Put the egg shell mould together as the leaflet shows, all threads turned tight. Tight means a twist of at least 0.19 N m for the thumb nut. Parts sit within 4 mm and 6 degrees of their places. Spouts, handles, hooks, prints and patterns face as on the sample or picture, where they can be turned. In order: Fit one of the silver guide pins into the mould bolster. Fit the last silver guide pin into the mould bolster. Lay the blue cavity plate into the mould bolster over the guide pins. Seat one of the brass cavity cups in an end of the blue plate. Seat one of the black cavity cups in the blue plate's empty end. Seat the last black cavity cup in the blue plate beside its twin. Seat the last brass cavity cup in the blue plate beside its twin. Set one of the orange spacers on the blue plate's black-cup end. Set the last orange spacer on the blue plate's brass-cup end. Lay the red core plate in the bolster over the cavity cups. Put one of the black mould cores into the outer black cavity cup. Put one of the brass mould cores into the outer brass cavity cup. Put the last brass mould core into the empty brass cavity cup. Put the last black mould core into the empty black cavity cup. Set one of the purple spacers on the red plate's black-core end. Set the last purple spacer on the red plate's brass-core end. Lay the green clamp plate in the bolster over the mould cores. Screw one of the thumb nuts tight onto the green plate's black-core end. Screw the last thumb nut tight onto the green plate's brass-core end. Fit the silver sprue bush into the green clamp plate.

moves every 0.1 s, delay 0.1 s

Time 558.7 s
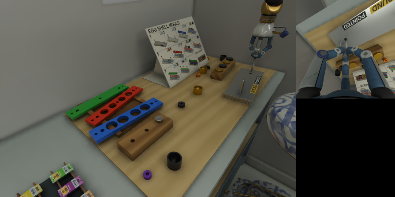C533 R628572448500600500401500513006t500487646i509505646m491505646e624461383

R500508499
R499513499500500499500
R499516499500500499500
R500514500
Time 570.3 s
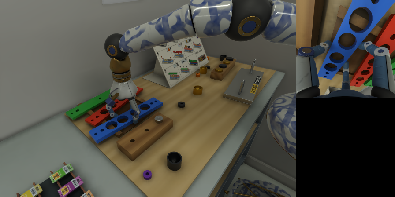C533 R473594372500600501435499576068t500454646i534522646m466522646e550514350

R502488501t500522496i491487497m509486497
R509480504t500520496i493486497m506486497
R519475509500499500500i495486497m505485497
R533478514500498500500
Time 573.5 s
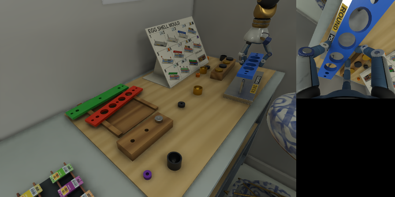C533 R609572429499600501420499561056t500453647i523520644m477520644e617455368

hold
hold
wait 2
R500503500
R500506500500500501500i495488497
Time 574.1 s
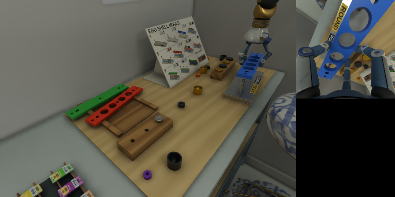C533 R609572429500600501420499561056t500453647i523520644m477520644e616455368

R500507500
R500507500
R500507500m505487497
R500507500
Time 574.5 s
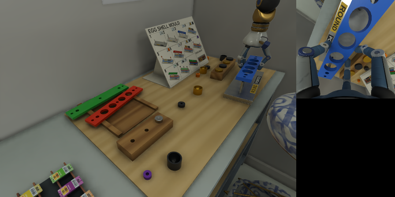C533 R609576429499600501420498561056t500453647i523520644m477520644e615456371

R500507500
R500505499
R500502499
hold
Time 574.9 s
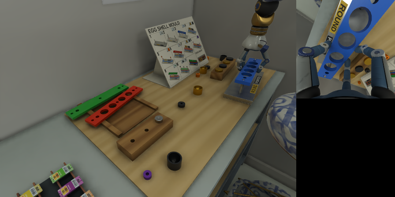C533 R609579429499600501420498561056t500453647i523520644m477520645e615457373

hold
R500502500
R500507500i493489497m507489497
R500514500
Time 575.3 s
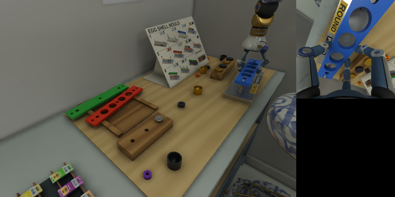C533 R609580429499600501420498561056t500453647i523520644m477520645e615457373

R500519500e492509512
R501521500
R500519500
R500514500
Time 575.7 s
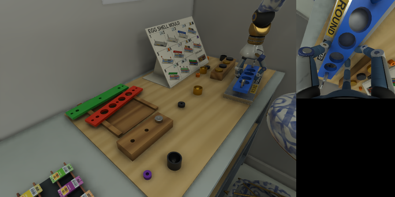C533 R608590429499600501420499561056t500453647i523520644m477520645e612462380

R501508500
hold
R500499499
hold
hold
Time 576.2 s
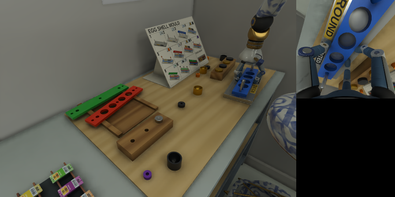C533 R609593429499600501420499561057t500452647i523521644m477521645e611463382

hold
R500500500t500511498i497494498m503494498
Rt500499500i499500500m501500500
Ri501500500m499500500
Rt500499500i502500500m498500500
R500500500t500499500i503501500m497501500
Rt500498500i503501500m497501500
Rt500492500i515505501m485505501
Rt500488500i520506502m479506502
Rt500492500i518505502
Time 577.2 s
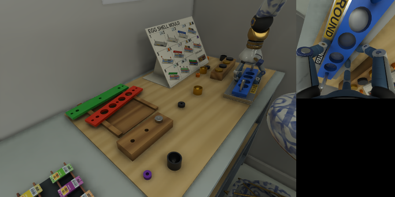C533 R609593429499600501420499561074t500446647i532524645m468524646e611463382

Rt500498500m489502501
Rt500503500i505500500m493501500
Rt500504500m495500500
Rt500504500
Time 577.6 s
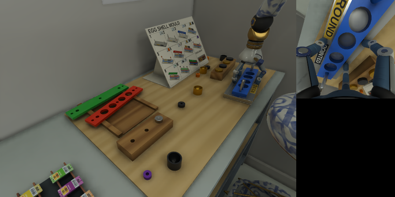C533 R609593429499600501420498561095t500442647i546528647m453528647e611463382

Rm499500500
hold
hold
R500495500t500505500i495497500m504498500
R499489500t500510500i490494500m509495500
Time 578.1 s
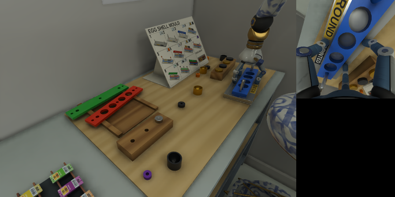C533 R609592429499600501420498561093t500446647i546527647m452527647e611463381

R493484499t500511500i490494500m510495500
R485483499501501500500t500511500i490494500m510495500
R470488494500502500500t500511500i491495500m511494500
R456495489500502500500t500505500i495497500m509495500
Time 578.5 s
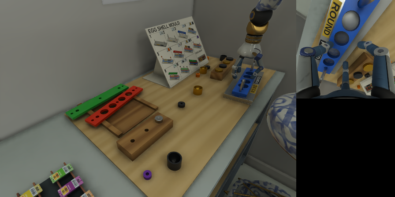C533 R601586428498600501421498562065t500460647i534520647m464521647e609460376

R450498486500502499500t500505500i496498500m505497500
R449498485500502500500t500503499i497498499m503498499
R450498485500503500500t500509498i490494497m508495497
R450499486499503500500t500501500i499500500m501500500
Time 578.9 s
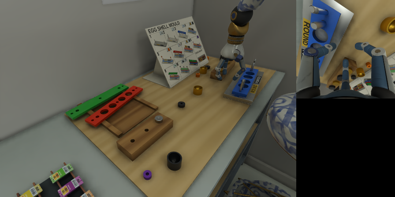C533 R579585421500600501424499565051t500466646i529516646m471517646e599462370

R450499486499502501500m499501501
R452498486500502501500
R458499487500502500500
R466499490500502500500
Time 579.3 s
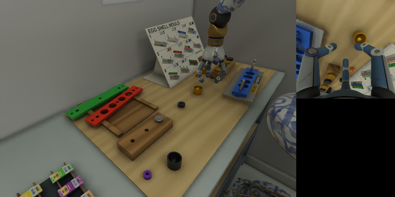C533 R560584416500600501426499567053t500466647i529517647m470517647e592464368

R477499493
R487499496
R494500498
hold
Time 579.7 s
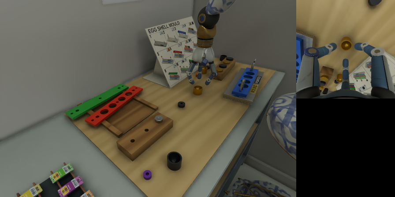C533 R550584414500600501427499568053t500466647i530518647m470517647e587466365

hold
hold
hold
R500505500
R500511500
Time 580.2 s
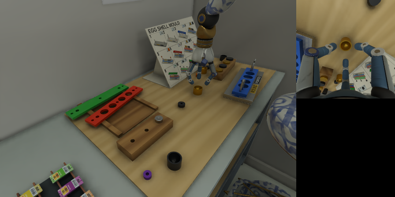C533 R550585414500600501427499568053t500466647i530518647m470517647e586467366

R500518501
R500521500
R499518500
R500512500e493506502
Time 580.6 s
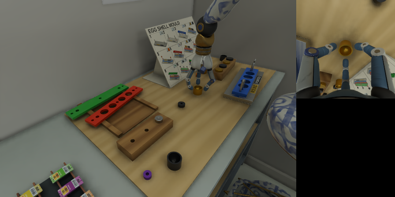C533 R550592414500600501427499568053t500466647i530518647m470517647e584470368

hold
R500501499
hold
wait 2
Rt500505500i496497500m505497500
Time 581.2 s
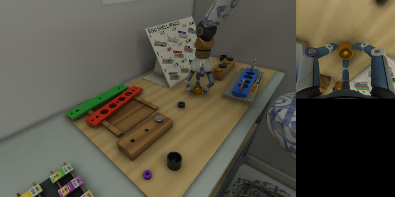C533 R550594414500600501427499568053t500466647i530518647m470517647e582472369

hold
Rt500505500i496497500m505497500
Rt500505500i496497500m505497500
Rt500505500i496498500m505497500
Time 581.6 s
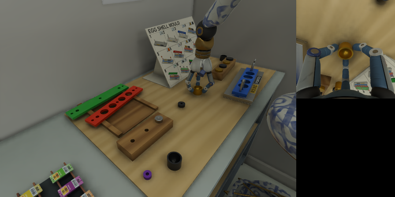C533 R550594414500600501427499568041t500472647i525514647m476514647e582472369

Rt500505500i496498500m505497500
Rt500499500i498499500m501500500
Rt500503498i496497498m505497497
Rt500507497i491495496m509494495
Rt500510496i488494495m512493494
R501497500t500507498i493496497m508495497
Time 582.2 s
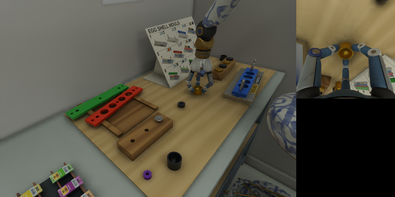C533 R550595414500600501427499568036t500474646i523513646m478513646e582472369

R501493501
R507488503
R517485507
R528484511
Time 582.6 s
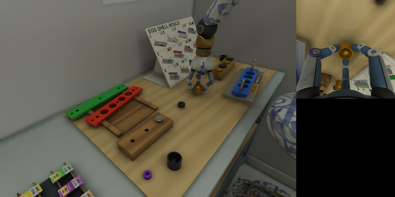C533 R552591415500600501427499568036t500474646i523513646m478513646e585469368

R537486516t500508497i491495496m509494496
R542488516500502500500t500509497i490494496m511493496
R545490515500505500500i489494496
R545490510500509500500
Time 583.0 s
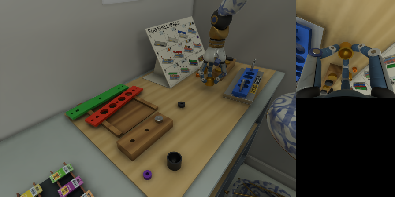C533 R567586420499600501428499569036t500474646i523513646m478513646e593464370

R543490502499513499500m511493495
R541489493499516499500i490494496
R539490486500517499500
R533491482500515499500
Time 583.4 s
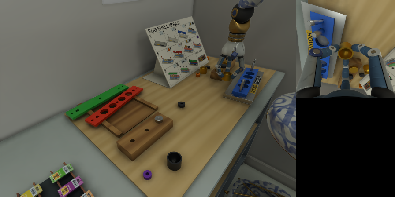C533 R588581420499600501444499583035t500474646i522513646m478513647e605457367

R525493481500512500500
R518495484500509500500
R511497490500506499500
R505498495499504499500
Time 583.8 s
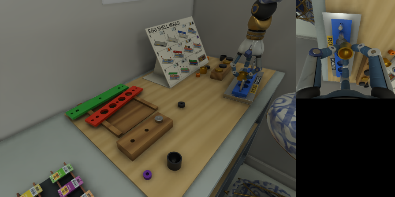C533 R599579413499600501459498591035t500474646i522513646m478512647e611453361

R502499498
hold
R500499500
hold
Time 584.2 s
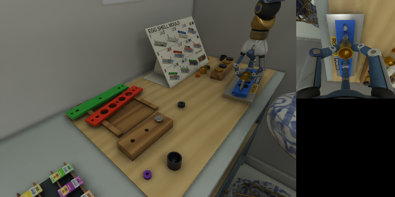C533 R600579412500600500462500592035t500474646i522513646m478512647e611453361

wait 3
R500504500
R501509499
R501514499
R501516499
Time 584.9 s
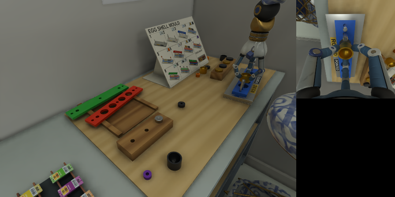C533 R600581412500600500462500592035t500474646i522513646m478512647e610454362

R500514499
R500510500
R500509500
R500508500
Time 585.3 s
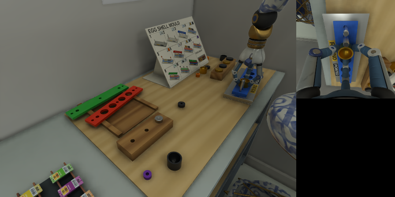C533 R600587411500600500462500592035t500474646i522513646m478512647e607457367

hold
Ri490493496
R500500500
hold
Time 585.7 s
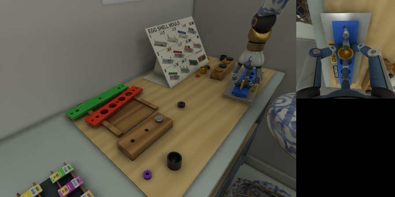C533 R600589411500600500462500592035t500474646i523512646m478512646e606458369

hold
Rt500505498i495497498m505497498
Rt500499500i499500500m501500500
Ri501500500m499500500
Rt500499500i501501500m499501500
R500501500t500498500i502501500m498501500
Rt500497500i503502500m497502500
hold
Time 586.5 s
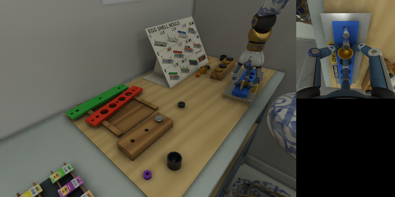C533 R600589411500600500462500592039t500472646i524513646m477513647e606458369

Rt500497500i503502500
R500498500t500497500
R500493500i502501500
R500485500t500500501i500501500m499500500
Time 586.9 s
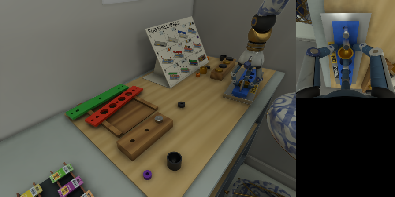C533 R600589411500600500462500592045t500468646i527515646m474515647e607457368

R500476500t500501500i499500500
R499471499
R498470497500499500500
R489476489500496500500
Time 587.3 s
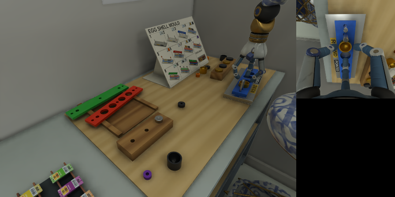C533 R599578411499600501461499592045t500469646i527515646m473515647e613452359

R476487476500492499500m500501500
R467497467499490499500
R464503463499489500500
R464505463500489501500
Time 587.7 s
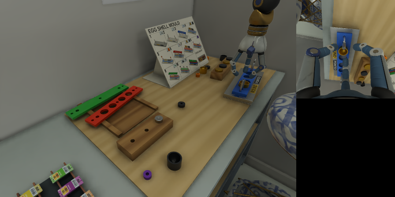C533 R590573402500600501452500588045t500469646i526515646m474515647e614450353

R464505462500489501500
R464505462499489500500
R464505463499489500500
R463505463499488501500
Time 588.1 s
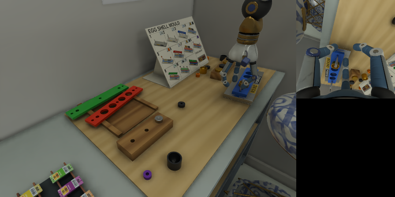C533 R572575383501600501436500577045t500469646i526515646m474516647e609451347

R463505463499488501500
R463505462499489501500e480506488
R463505462500489501500
R464505462500489501500
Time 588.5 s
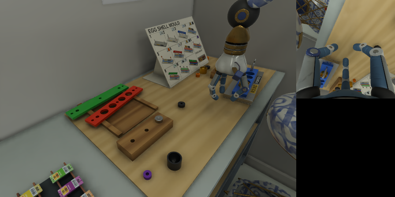C533 R555578367500600501424500564045t500469646i526515646m474516647e601453342

R464505463499489501500
R464506463499489501500
R464506463499489501500
R463505463499489500500
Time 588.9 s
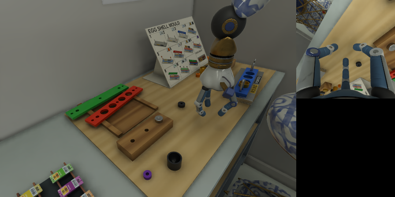C533 R541580352500600501415499552045t500469646i526515646m474516647e593456339

R464505464500489500500
R464505463500488501500
R464505463499489501500
R467505467499490501500
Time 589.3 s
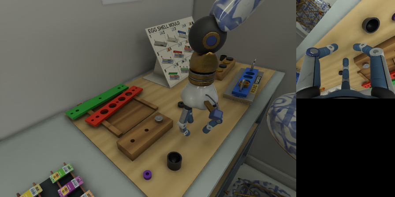C533 R524582336500600501407500536045t500469646i526515646m474516647e583463333

R473504472500491501500
R480503479500494501500
R487502487499496501500
R493501493
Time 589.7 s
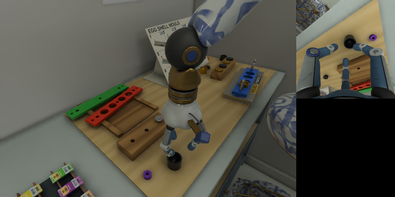C533 R512584324500600501403500524045t500469646i526515646m474516647e575470328

hold
hold
hold
hold
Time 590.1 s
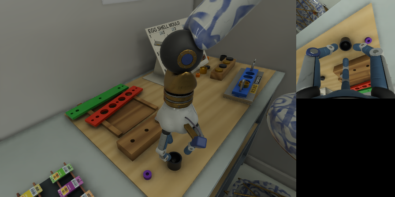C533 R510584322499600500403499522045t500469646i526515646m474516647e574471328

hold
R500505500t500496500i504502500m496502500
R500511500
R500517501
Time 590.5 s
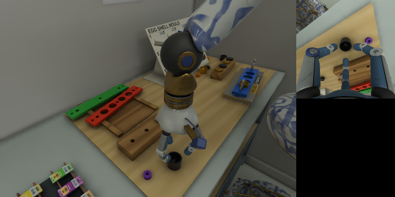C533 R510586322499600500403499522049t500467646i528516646m472517647e573471328

R500521501
R500518500
R501512500
R501505500
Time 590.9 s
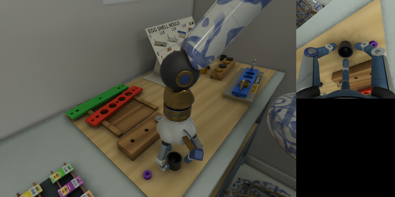C533 R510594322499600500403499522054t500465646i530517646m470518647e569476327

hold
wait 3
Rt500505500i496498500m504497500
hold
Rt500505500m504497500
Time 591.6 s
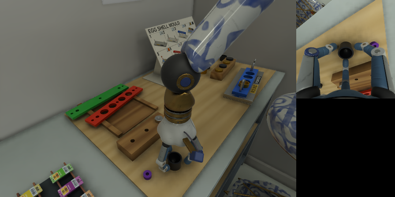C533 R510594322499600500403499522049t500468646i529516646m471517647e569476327

Rt500505500i496498500m505498500
Rt500504500m505498500
Rt500504500i497498500m505498500
Rt500499500i496498500m504497500
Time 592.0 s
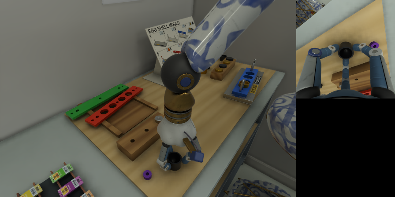C533 R510594322499600500403499522038t500473647i525514646m478513647e569476327

Ri501500500m502499500
Rt500504499i496498499m504497498
Rt500508498i492496497m508495496
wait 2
R500497500i493495497
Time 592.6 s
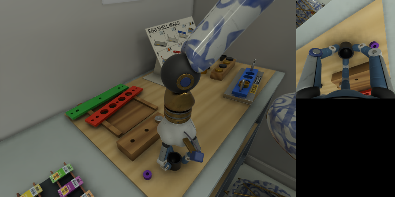C533 R510594322499600500403499522036t500474646i524514646m479512646e569476327

R500493501
R504488506m507496497
R510485515
R516482525
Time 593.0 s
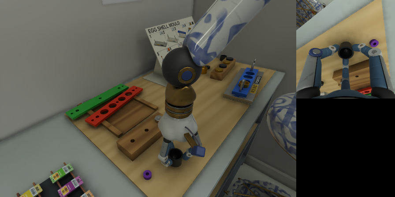C533 R512590325499600500403499522036t500474647i524514646m479512646e572472329

R521483534t500508497i491495496m509495496
R524485539t500509497i490494496m510495496
R526486541501500499500
R526486541i490494496
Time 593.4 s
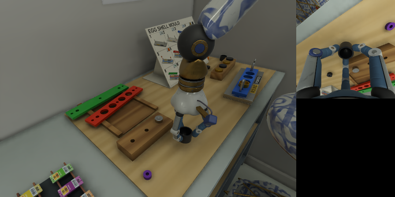C533 R523583341499600500403499522035t500474647i524514646m479513646e581464337

R526487541m510494496
R526487541
R526487541
R524488537
